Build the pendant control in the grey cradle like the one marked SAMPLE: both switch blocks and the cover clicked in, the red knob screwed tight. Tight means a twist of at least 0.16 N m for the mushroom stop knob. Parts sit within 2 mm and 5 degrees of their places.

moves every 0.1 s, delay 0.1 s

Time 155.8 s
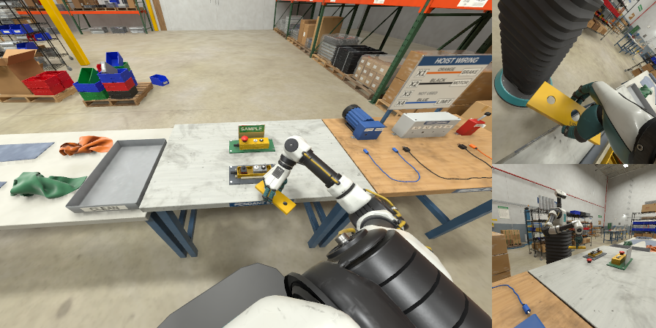C546 R531644349500600500426500432051t515513625i524579625m506579625r490542556l478541551e587603301 E470545

R498491501500503500500
R496488505500509500500
R495487510500515500500
R493490515500523500500
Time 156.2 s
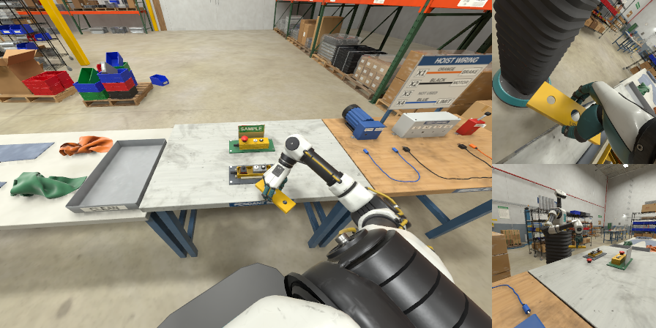C546 R530641350500600500422500438051t515513625i524579625m506579625r490542556l478541551e589600302 E470545

R491493519500529500500
R489496522500534500500
R488497523501536500500
R488498524501536500500
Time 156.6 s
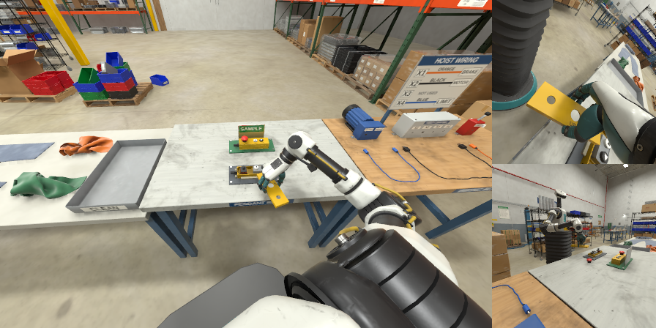C546 R527639358500600499404500472051t515513625i524579625m506579625r490542556l478541551e592597301 E470545

R488498525501537500500
R488498524501536500500
R488498524501537500500
R488498524501536500500
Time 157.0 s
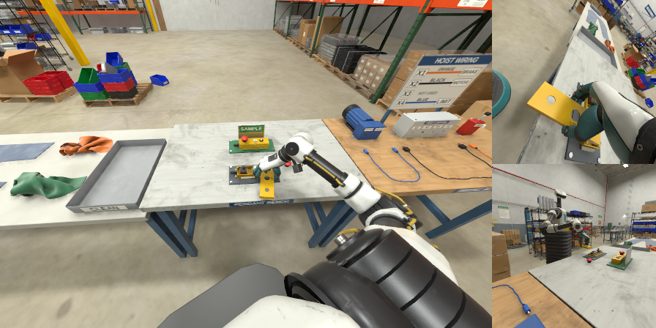C546 R523639367500600500402500521051t515513625i524579625m506579625r490542556l478541551e590602299 E470545

R488498524501536500500
R488498524501536500500
R488499525500537500500
R488499524500537499500
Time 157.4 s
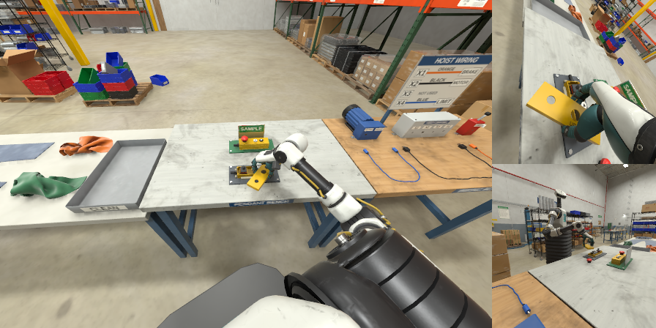C546 R518639377499600500423500563051t515513625i524579625m506579625r490542556l478541551e576614297 E470545

R488498524500537499500
R488498524501537499500
R489499523501535499500
R490503519500530499500
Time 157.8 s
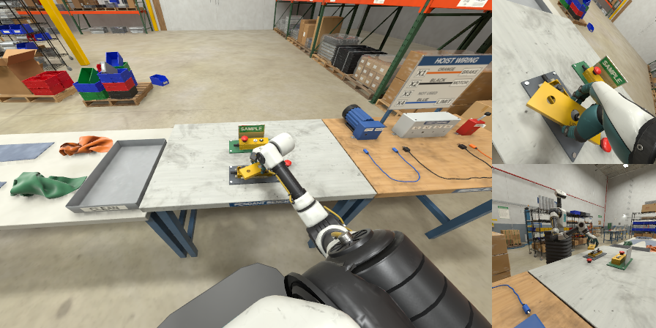C546 R515639385499600500456500590051t515513625i524579625m506579625r490542556l478541551e558622298 E470545

R492506515500524499500
R494509509500517499500
R497510504501510499500
R498508501
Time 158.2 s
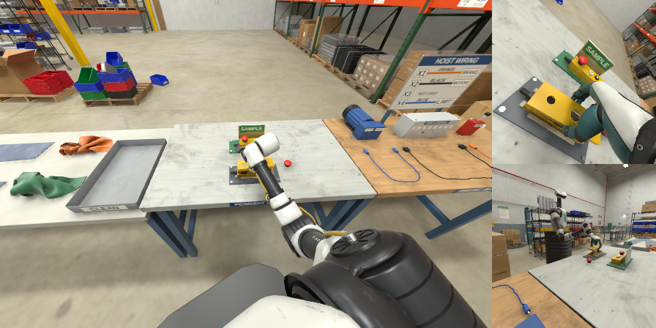C546 R512641392499600499488500599051t515513625i524579625m506579625r490542556l478541551e542624299 E470545

R500504499
hold
R499499498
hold
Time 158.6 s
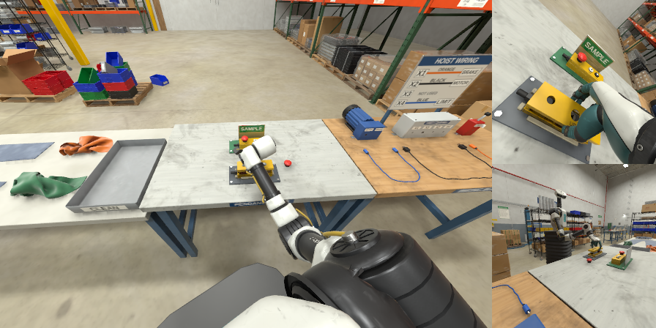C546 R512644392500600500492500600051t515513625i524579625m506579625r490542556l478541551e540625298 E470545

hold
R500498499
hold
R500498499
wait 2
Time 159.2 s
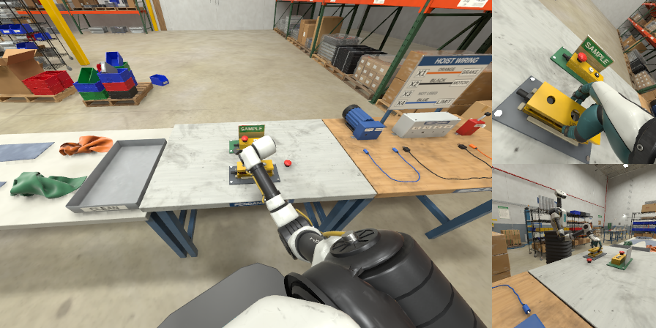C546 R512644392500600500492500600051t515513625i524579625m506579625r490542556l478541551e540625298 E470545

R500498498
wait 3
R499500498
R499502498
R499505498
R500507499
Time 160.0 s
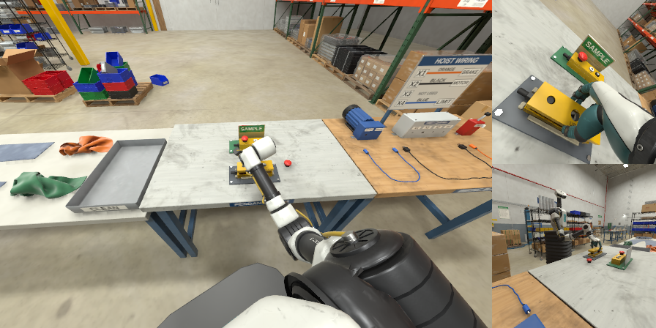C546 R512645392500600500492500600051t515513625i524579625m506579625r490542556l478541551e540625297 E470545

R500508499
R500508498
R499506498
R499504499
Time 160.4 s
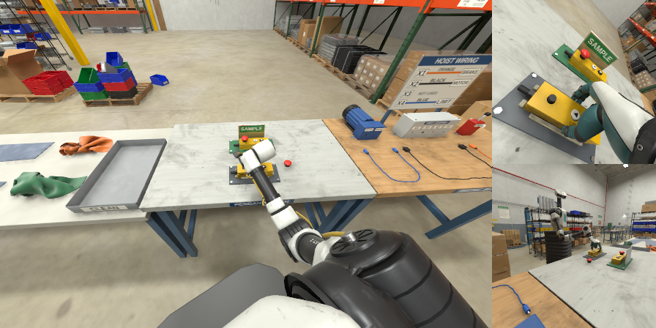C546 R512649392500600500492500600051t516513625i524579625m506579625r490542556l478541551e540625296 E470545

R500502499
hold
hold
R500506499
R500511499
